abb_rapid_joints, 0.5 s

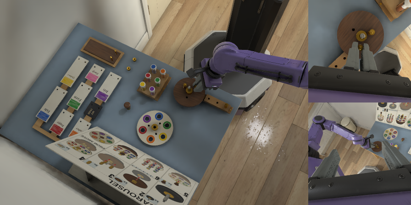R joints 144 63 85 122 121 70 -5, 356 -66 582, 24 75 -61, 83 -49 -27, 94. L joints 74 60 72 124 31 62 28, 425 156 66, 31 -21 -93, -55 -83 0, 10. Torso joints 808. Camera 775 455 1137, -17 -31 -93, -75 66 -9
T_ROB_R: MoveAbsJ [143.6,63.3,84.6,121.9,120.6,70.3,-5.5], vmax, fine, tool0;
T_ROB_R: g_MoveTo 94.0;
T_ROB_L: MoveAbsJ [74.3,59.6,72.2,124.2,31.3,61.8,28.3], vmax, fine, tool0;
T_ROB_L: g_MoveTo 10.5;
Set_torso [807.8];

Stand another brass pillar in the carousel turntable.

T_ROB_L: MoveAbsJ [72.6,58.4,71.5,122.2,29.8,59.9,29.6], vmax, fine, tool0;
T_ROB_L: g_MoveTo 0.4;
